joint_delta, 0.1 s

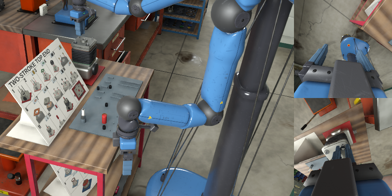R joints 20 50 50 0 -99 3, 661 -434 1024, 0 0 -100, -41 -91 0, 18. L joints 26 -7 120 0 -113 -16, 347 347 940, 0 0 -100, 17 -99 0, 94. Torso joints 775. Base. Camera 309 1145 1775, -1 -81 -58, -100 -4 8

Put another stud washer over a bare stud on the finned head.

R502497500506506499482 B500500500
